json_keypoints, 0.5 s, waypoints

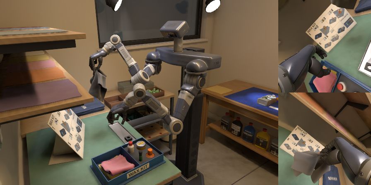R 543 -231 1269, 21 -6 -97, 95 -22 22, 0, tips 16 36 125, 25 50 126, 3 47 125, -10 43 56, -22 42 51. L 544 69 1021, 8 -6 -100, -83 55 -10, 44, tips 15 -17 124, 23 -76 125, 6 -76 125, -10 -40 66, -21 -39 60. Base. Camera 955 988 1576, -49 -80 -35, -85 53 -3
{"right": {"points": [517.7, -223.7, 1385.9, 534.0, -228.3, 1266.7, 553.0, -232.7, 1271.1], "thumb": [15.7, 36.3, 124.6], "index": [25.0, 50.2, 125.7], "middle": [3.3, 47.2, 125.0], "ring": [-10.1, 42.9, 55.8], "little": [-21.8, 41.8, 51.1]}, "left": {"points": [534.4, 75.9, 1140.8, 517.6, 86.9, 1018.3, 570.5, 51.6, 1024.5], "thumb": [14.9, -17.1, 124.3], "index": [23.4, -76.1, 125.3], "middle": [6.3, -76.1, 125.2], "ring": [-10.3, -40.4, 66.1], "little": [-21.4, -39.0, 59.5]}, "base": [0.0, 0.0, 0.000]}

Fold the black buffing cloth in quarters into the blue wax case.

{"right": {"points": [524.3, -216.9, 1389.7, 539.6, -220.5, 1270.3, 558.8, -224.5, 1274.6], "thumb": [17.8, 61.5, 114.2], "index": [20.7, 38.2, 120.9], "middle": [4.7, 37.6, 118.3], "ring": [-9.7, 41.6, 57.1], "little": [-21.1, 40.9, 52.0]}, "left": {"points": [534.5, 75.2, 1140.8, 517.8, 86.4, 1018.3, 570.6, 51.1, 1024.5], "thumb": [14.6, -17.7, 124.7], "index": [23.3, -75.9, 125.5], "middle": [6.3, -76.1, 125.1], "ring": [-10.4, -40.6, 66.2], "little": [-21.0, -39.0, 59.1]}, "base": [0.3, -0.1, 0.001]}
